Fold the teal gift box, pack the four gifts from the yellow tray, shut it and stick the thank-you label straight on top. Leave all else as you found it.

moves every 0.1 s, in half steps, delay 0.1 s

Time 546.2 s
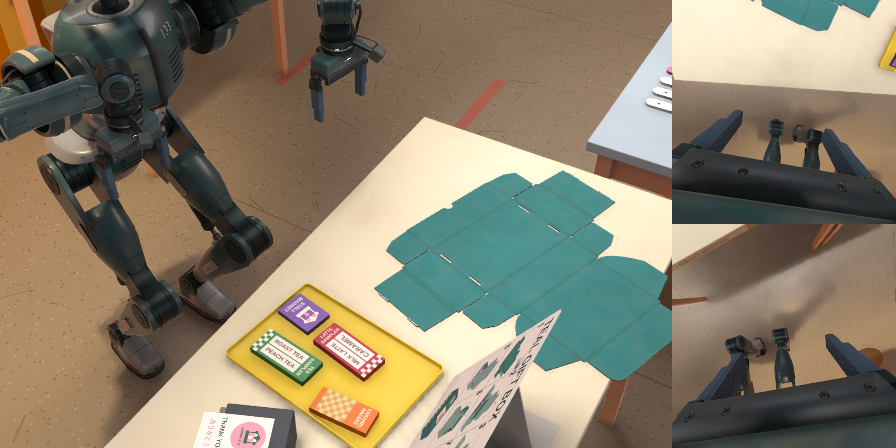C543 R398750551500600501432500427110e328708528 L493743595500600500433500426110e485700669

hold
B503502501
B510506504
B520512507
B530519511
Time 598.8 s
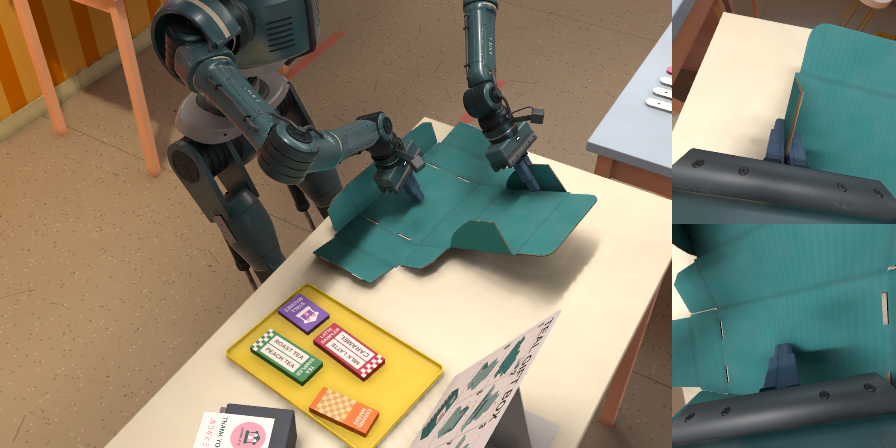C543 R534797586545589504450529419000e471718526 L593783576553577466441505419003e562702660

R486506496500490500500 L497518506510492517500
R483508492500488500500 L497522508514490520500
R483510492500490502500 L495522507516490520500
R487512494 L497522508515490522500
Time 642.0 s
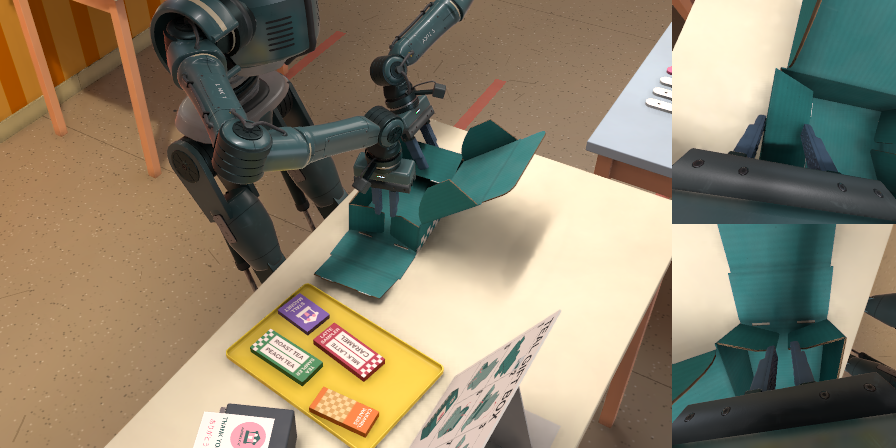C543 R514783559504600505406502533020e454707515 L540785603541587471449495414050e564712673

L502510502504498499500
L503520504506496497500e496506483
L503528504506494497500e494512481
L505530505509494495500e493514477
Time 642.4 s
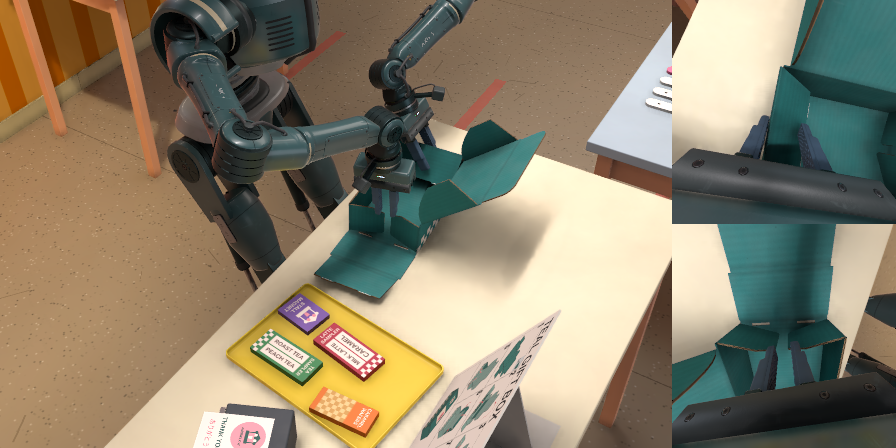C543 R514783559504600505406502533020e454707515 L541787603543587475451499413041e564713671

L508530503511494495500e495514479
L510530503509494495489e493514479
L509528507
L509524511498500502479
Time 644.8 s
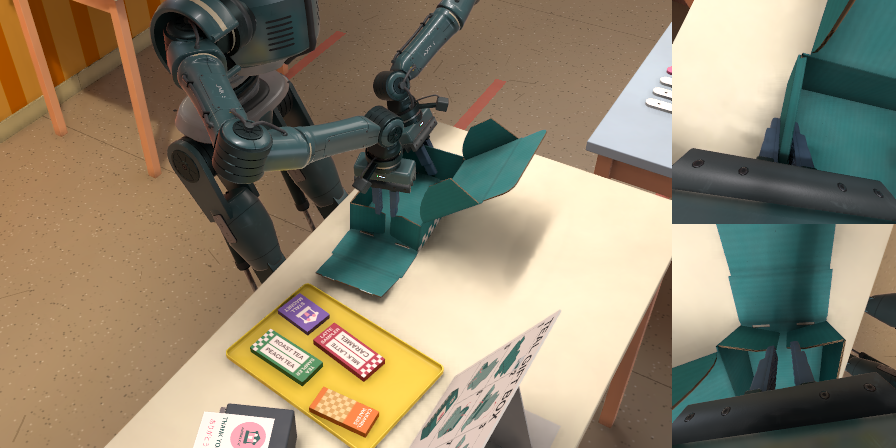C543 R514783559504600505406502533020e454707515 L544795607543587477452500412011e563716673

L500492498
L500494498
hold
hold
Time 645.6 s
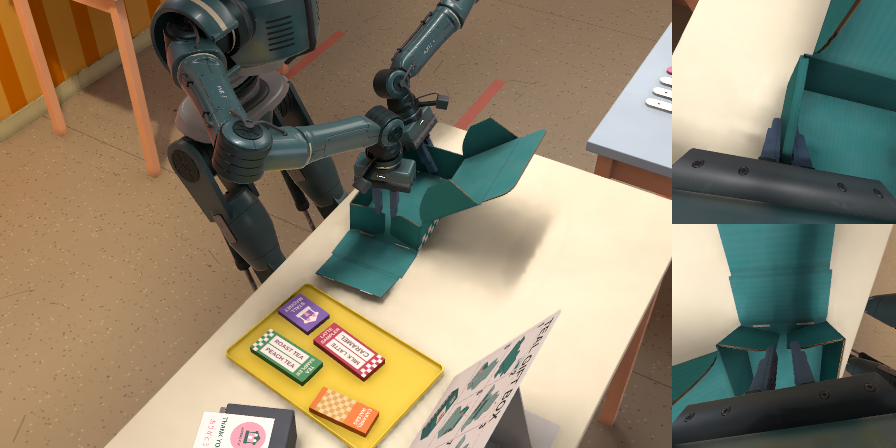C543 R514782559504600505406502533020e454707515 L544794607544587477452501412010e563716673

L498526500
L498532500
R498510500500500502500 L500538502e495516493
L500542502
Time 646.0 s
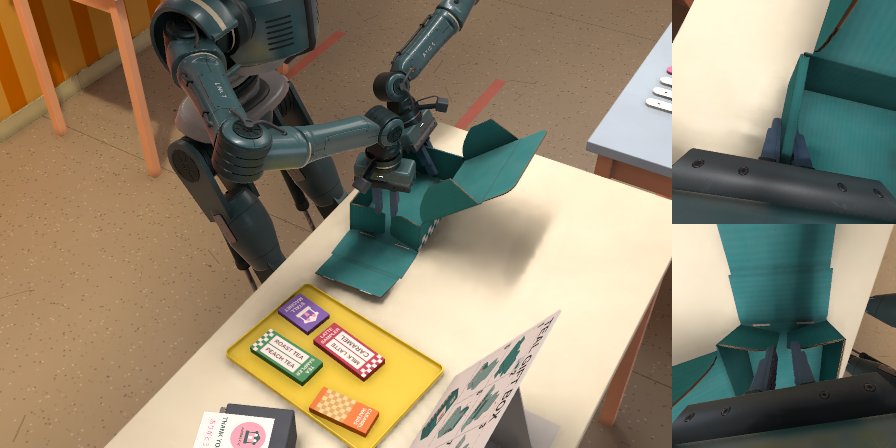C543 R514782559504600504406503533020e454707515 L544796607544587477452500412010e563717673

L500542502
hold
hold
hold
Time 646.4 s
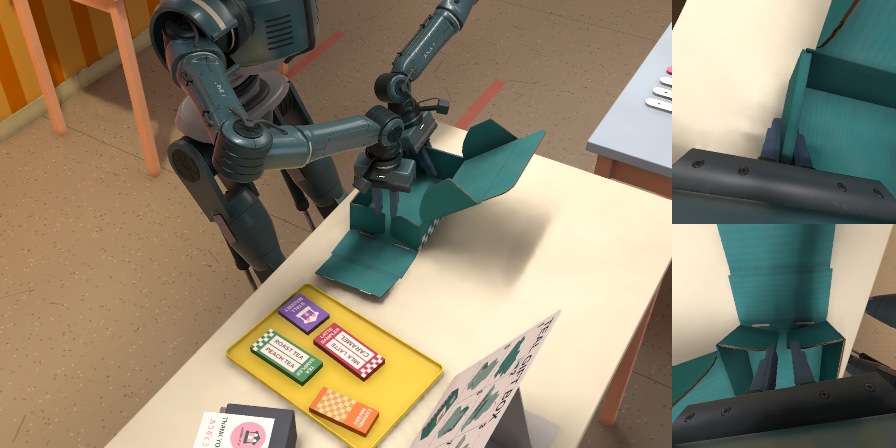C543 R514783559504600504406502533020e455707515 L543797607542588478452500412010e563717673

L502536500499500496510
hold
hold
hold
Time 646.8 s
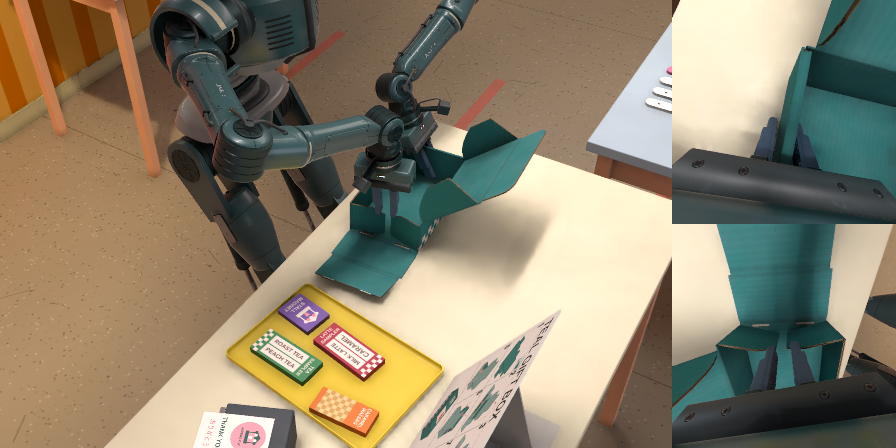C543 R514783559504600504406502533020e455707515 L543797607540589477452499412020e563717673

hold
L506534503
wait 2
L506520503
R498506498 L506504501
R500484498 L506490501
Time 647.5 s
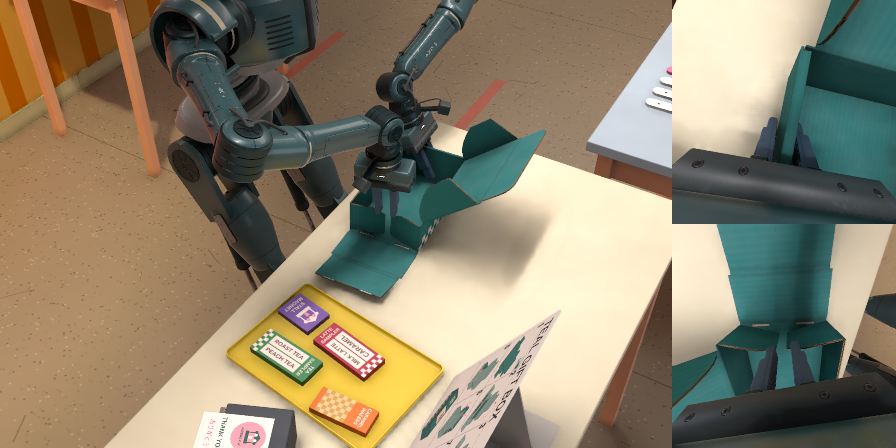C543 R514783559504600504406502533020e455707515 L543797606539589477452499413020e563717674

R501458496500498500480 L504482499
R496450487499486496500 L502484498
R491458475499474490500 L500492500499500496490
R488476464500468488500 L500498500499500496490
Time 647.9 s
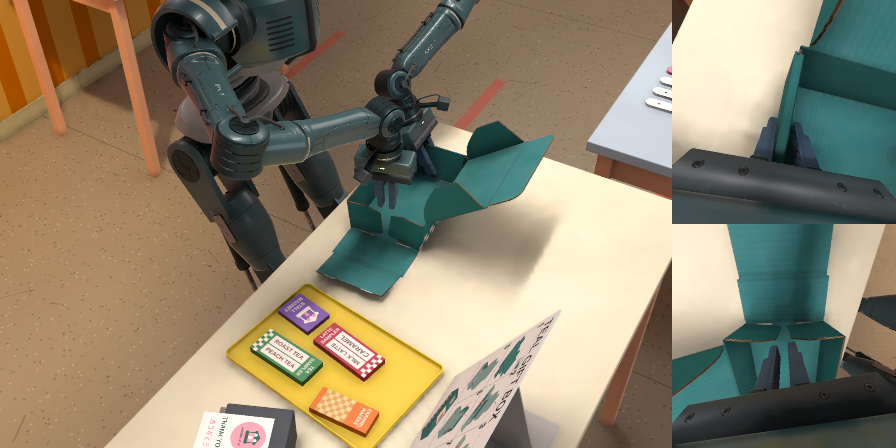C543 R514776558504600504405503530008e453704514 L543794606542588477452500412021e563716673

R487486462500466488500 L502500500500500498492
R486490464498464488500 L500502500500500500494
R486490464498464488500 L502500500500500500495
R486492464500464488500
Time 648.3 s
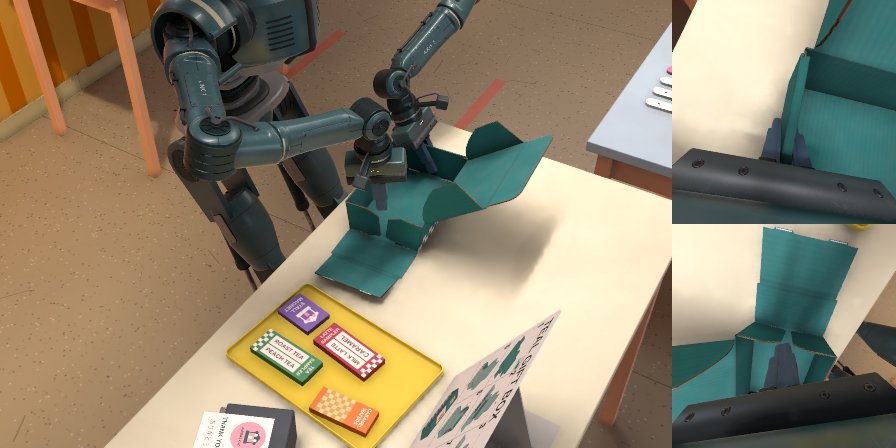C543 R511772551512599506401512506000e442702511 L544794606543587477452501412009e563716673

R487492462500464486500 L500500500
R485496462500466486500 L500506500e501498496
R483502461500466484500 L500510500
R479512461500466482500 L510508503498502500500
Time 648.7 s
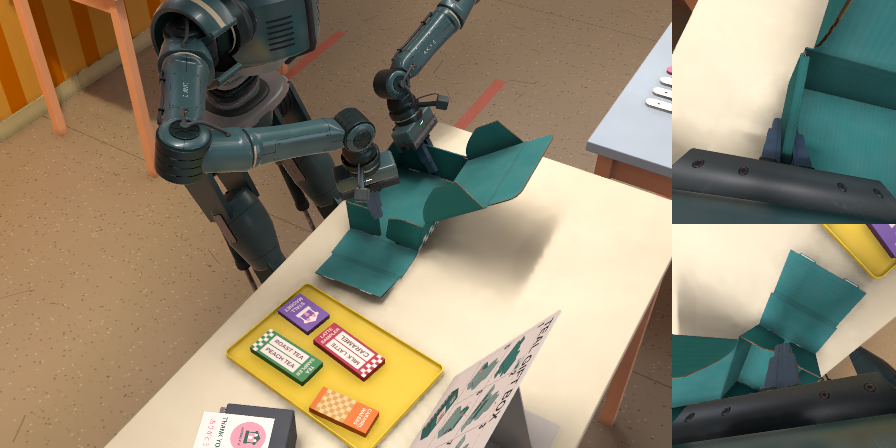C543 R508770543520598509404522480000e430702509 L544794606544587477452501412009e563716673

R477520461501468480500 L519502507500506500500
R471532460503472476500 L525500507500508500500
R469542458505472474500 L526500505500508500500
R467548455508474473500 L525500507500506500500
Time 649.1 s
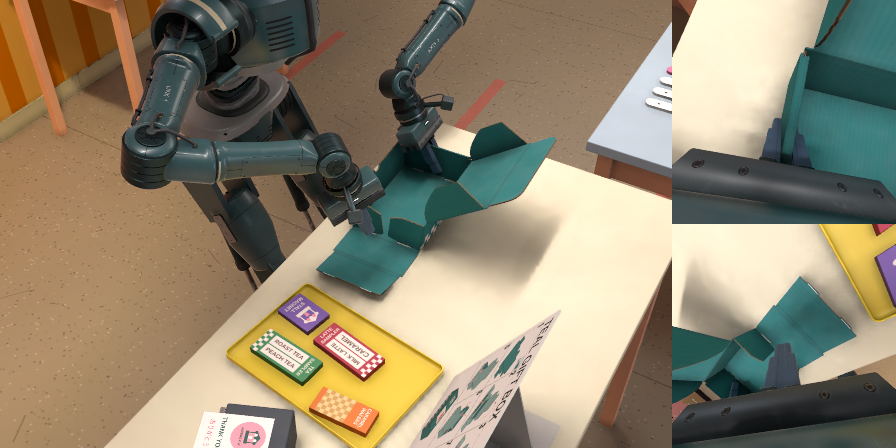C543 R504774535531594516415535460000e416705510 L547795607542587475449501414009e564715676

R469548458508474473500 L525500507500506498500
R469544460505476474500
R472538464503478476500
R483524476502486486500 L500502500500500500500
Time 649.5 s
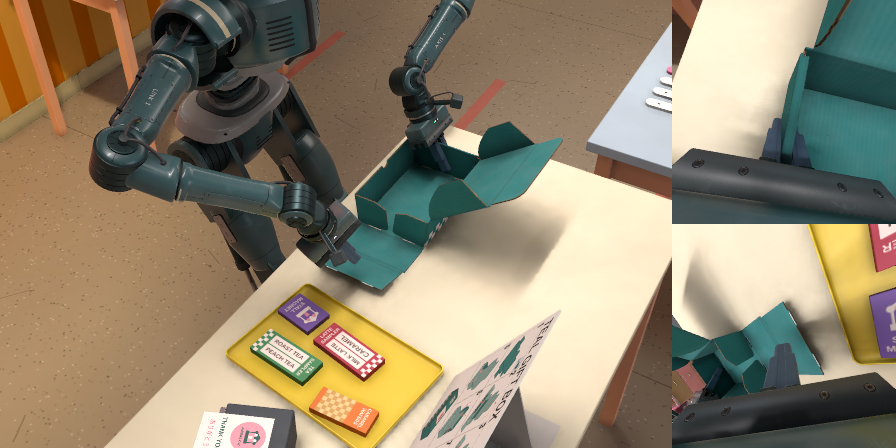C543 R497783526545585528432552448000e404707512 L551795609542587473445501416009e564713680

R495510491501494494500
hold
L500500500
R500500500
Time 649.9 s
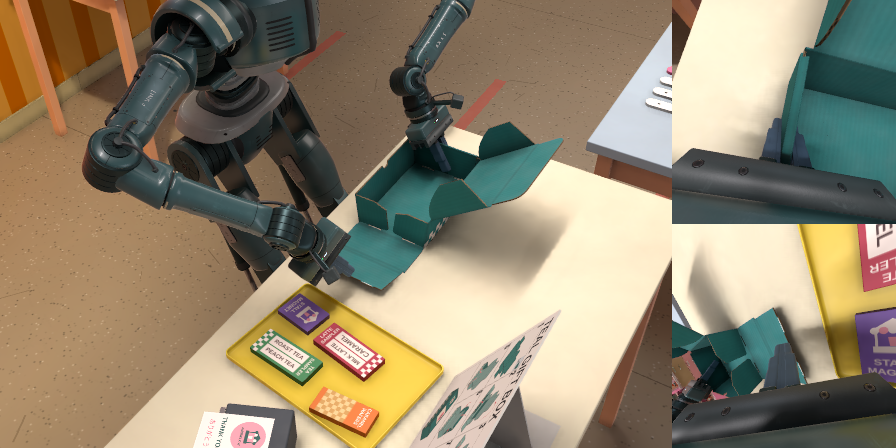C543 R495786523549581532439557445000e402708513 L551795609541587473445500416009e564713680

hold
L502500500
L502500502
hold
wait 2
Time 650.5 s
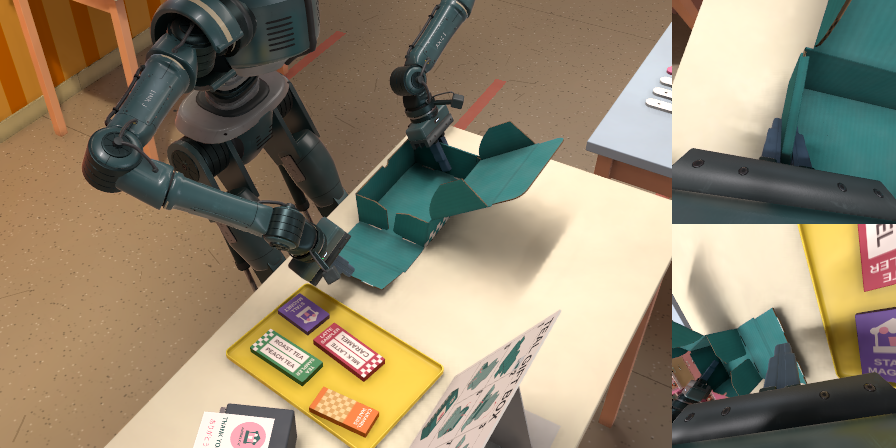C543 R495786523548582532439557445000e402708513 L552795609542587473445501416009e564713681

L500508500
L500516500
L500522502
L500530502e497514492
L500536502e497516492
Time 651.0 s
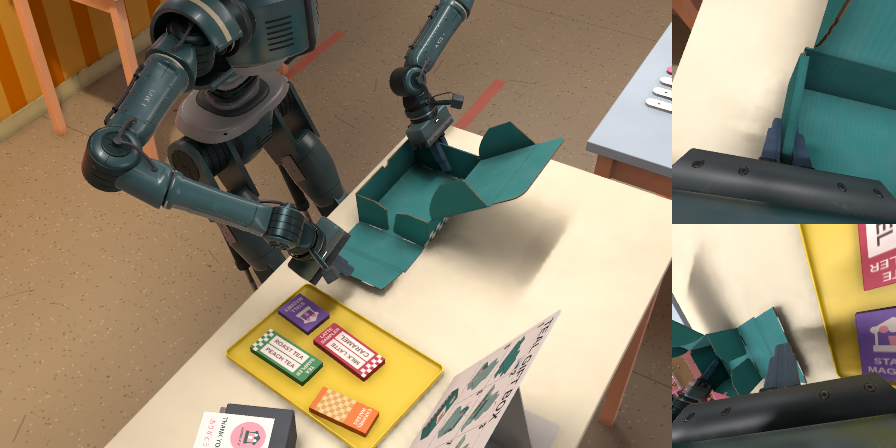C543 R495786523549582532439557445000e402708513 L552795609542587473445500416009e564713681

L500542502e497520494
L500548502e495526491
L500552502e495528491
L500552502500500500490
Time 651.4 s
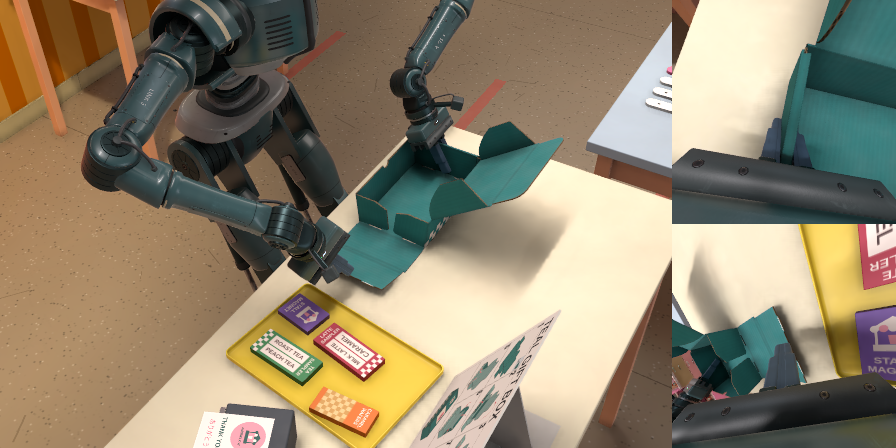C543 R494786523549581531440557445000e402708513 L551796609541587473445500416009e564713680

R504504499 L502504498500500500500
L504502499500500500500
hold
R498496500
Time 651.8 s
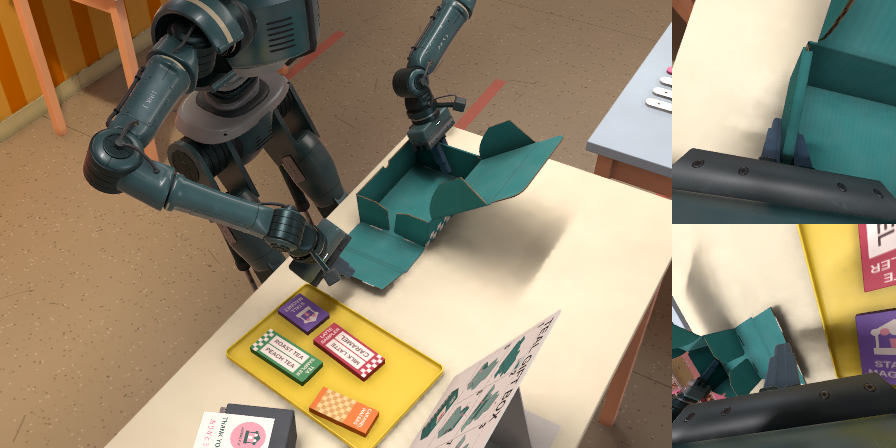C543 R495787523548582532439557445000e402709513 L552796609539589475445500416009e564713680

hold
hold
L500502500
hold
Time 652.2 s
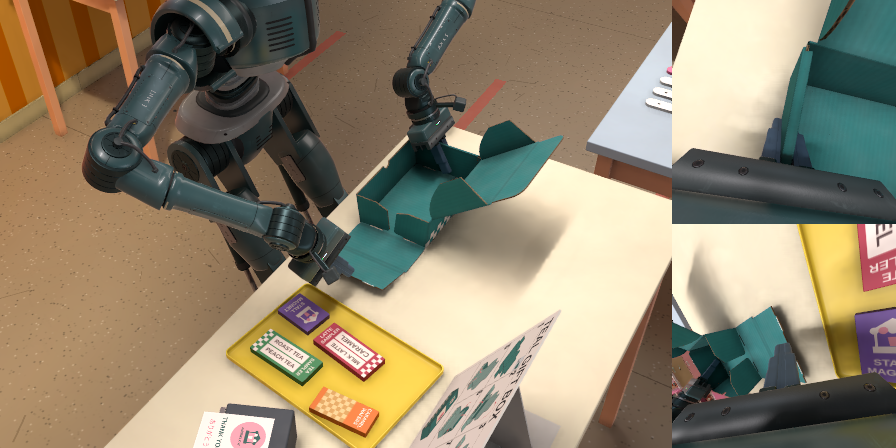C543 R495787523548582532439557445000e402708513 L552796609539588474445500416009e564713680

L502500500498500498510
L502498500500500498507
L500494500
L500496500
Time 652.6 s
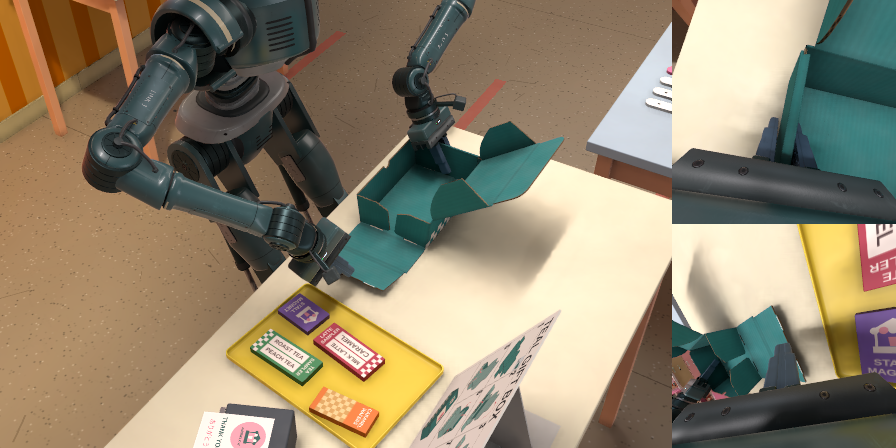C543 R495787523548582532439557445000e402708513 L552795609540588474445500416016e564713681

L500496500
hold
L500498500
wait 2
L500500500499498496492
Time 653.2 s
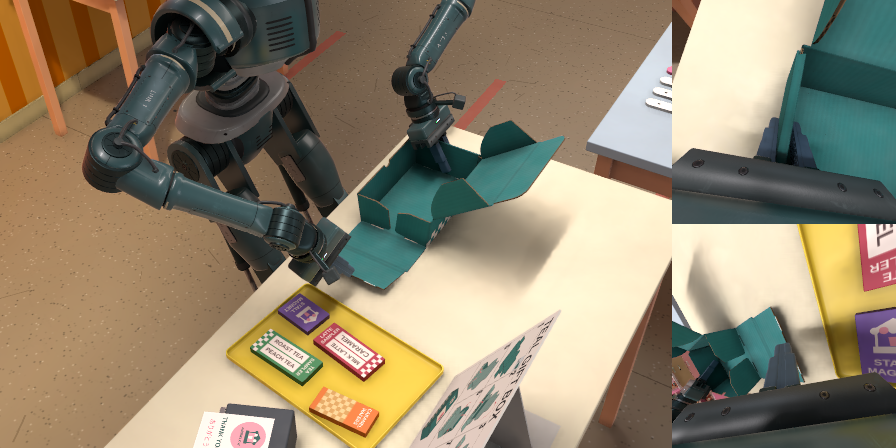C543 R495787523548582532439557445000e402708513 L552795609540588474445501416016e564712680

L500498500497498494500
hold
L502500500500500498497
hold
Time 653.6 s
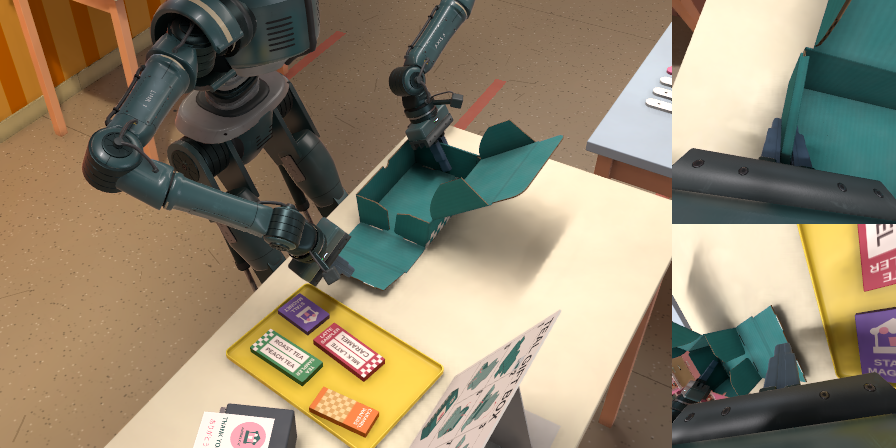C543 R495787523548582532439557445000e402708513 L552794609543586473446501416009e564713680

L502502500
L500508502
L500518502
L500526502e497510490
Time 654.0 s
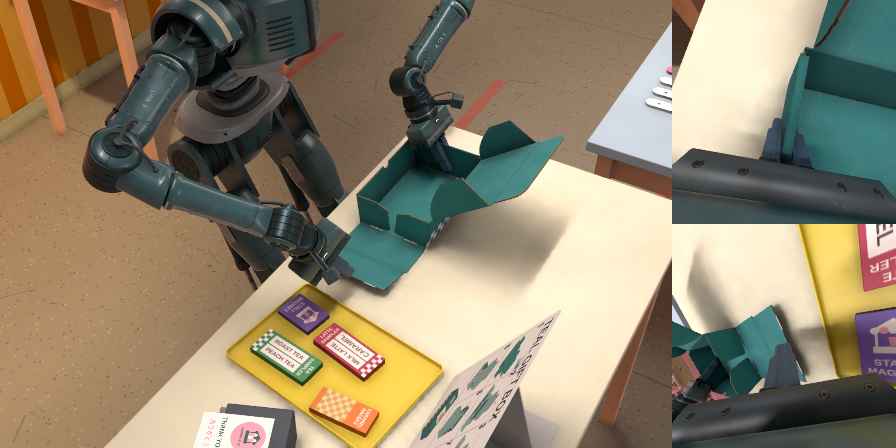C543 R495787523548582532439557445000e402708513 L552795609543586473446501416009e564713680

L500534502
L500540502
L500544502502500498503
L502546502502500498497
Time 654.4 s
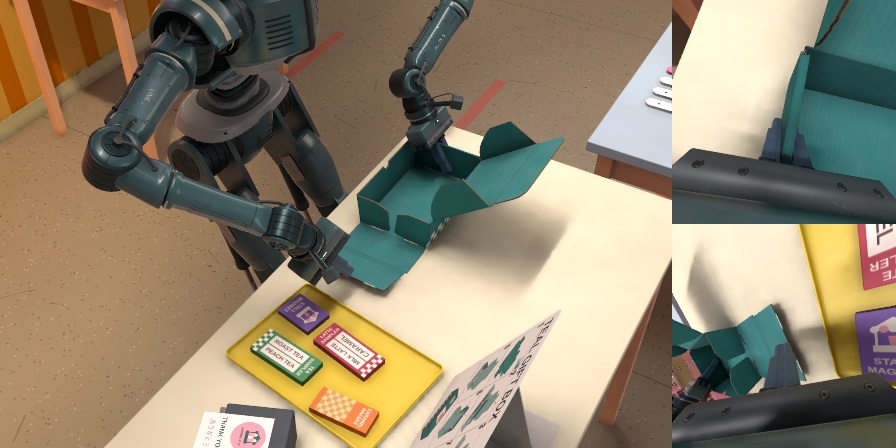C543 R494786523549582531439557445000e402708513 L552796608543586473446501416009e564713680

L502548502
L504544502501498494496
hold
hold
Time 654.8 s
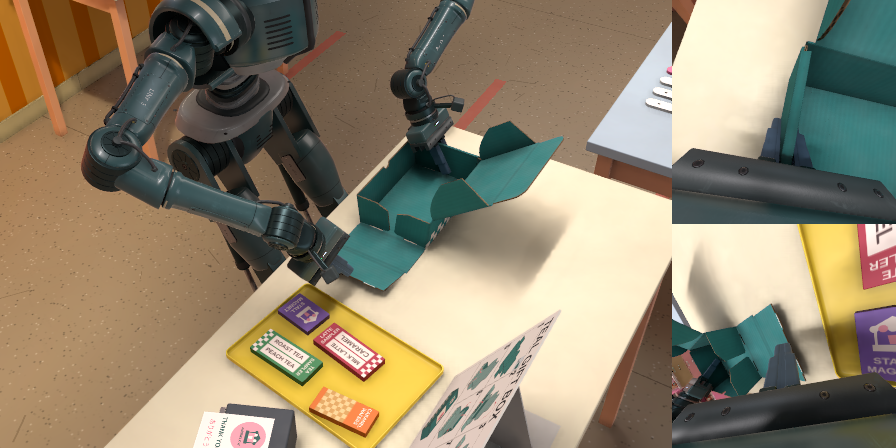C543 R494787523549581531440557445000e402708513 L551797608541587474445500416010e564714680

R502502498 L502504498500500500500
hold
hold
R500498500
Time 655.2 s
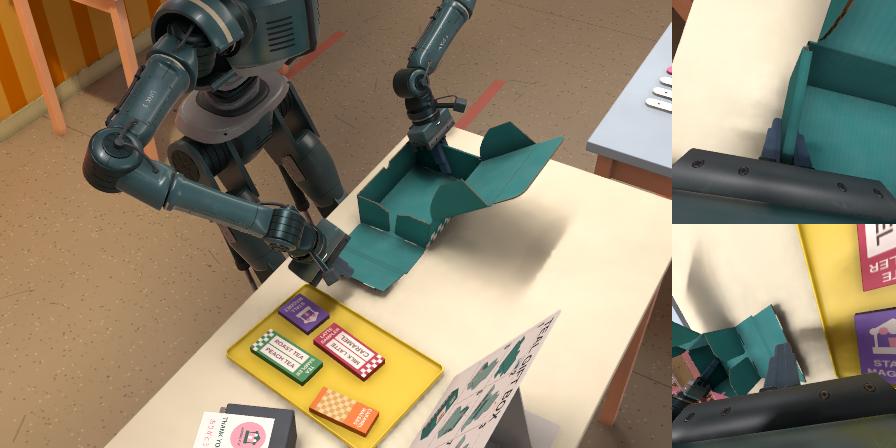C543 R495787523548582532439557445000e402708513 L552796608539588475445500416009e564713680

hold
L502504500
hold
L502502500
L502508500499500494500
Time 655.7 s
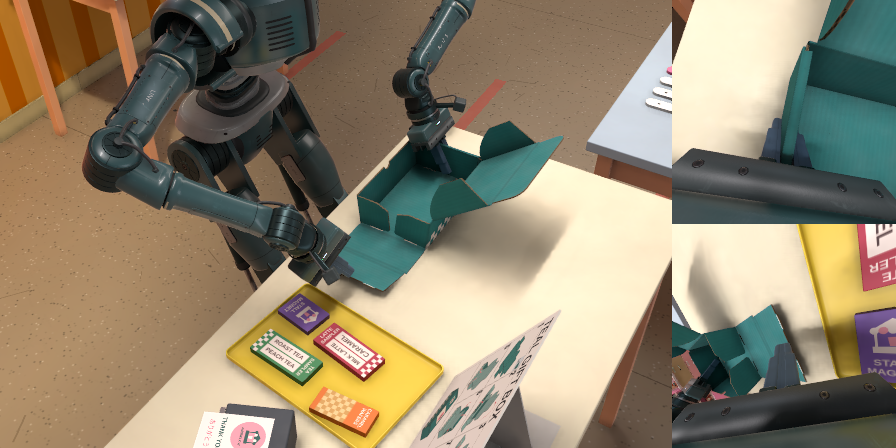C543 R495787523548582532439557445000e402708513 L552796608539588474445500416009e564713680

L502518500497498492500
L504530501497498492500
L502538500
L500540502
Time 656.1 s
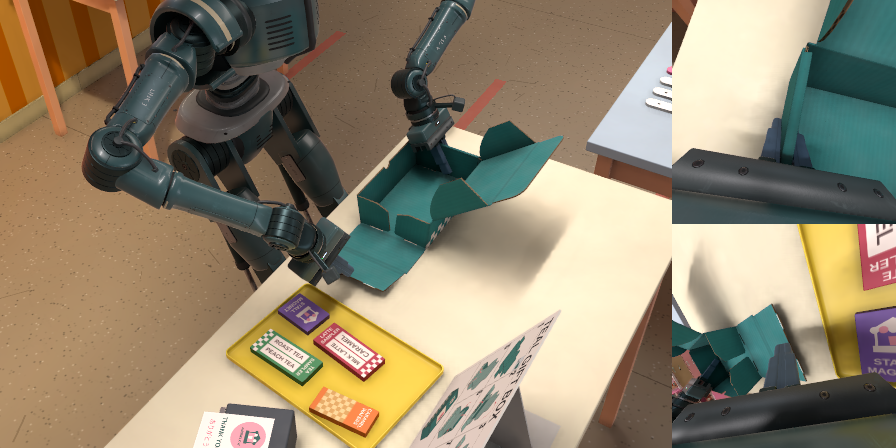C543 R495787523549582532439557445000e402708513 L552796608541587474446500416009e564714680

L500542502499500494508
hold
hold
hold
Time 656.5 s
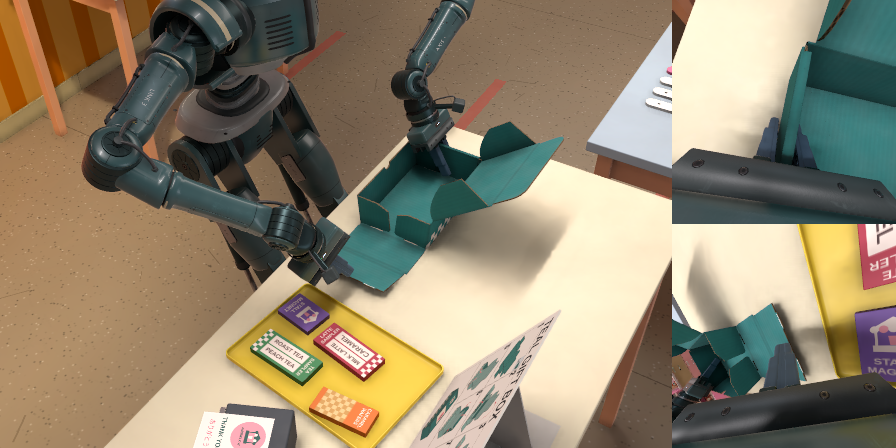C543 R494787523549582531439557445000e402708513 L552797608541587473445500416017e564714680

L502538502497498492500
hold
hold
hold
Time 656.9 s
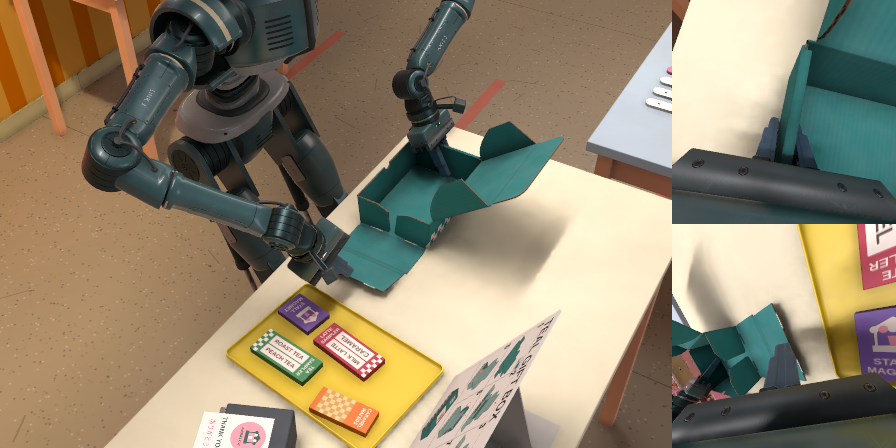C543 R494787523549582531439557445000e402708513 L552797608539588473445499417017e564714680

hold
L503528504
L503514504e497510490
L503500504e498502488
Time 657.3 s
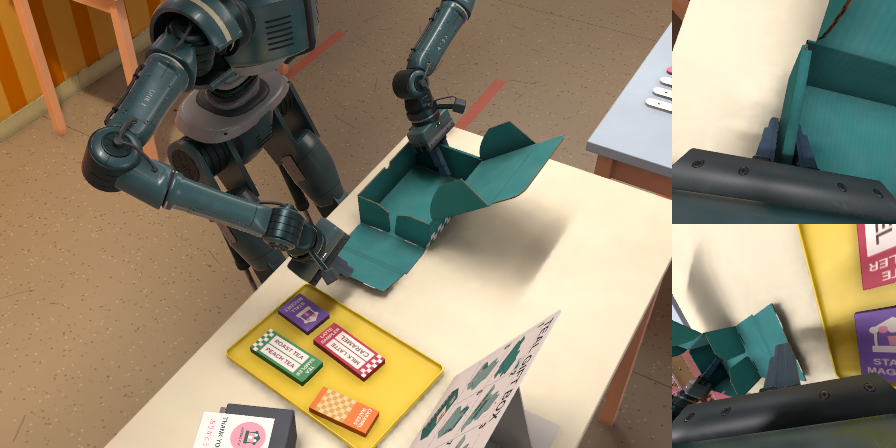C543 R494787523549582532439557445000e402708513 L551797608539588473445499417017e564714680

L502490502
L502488502
L502492500
hold
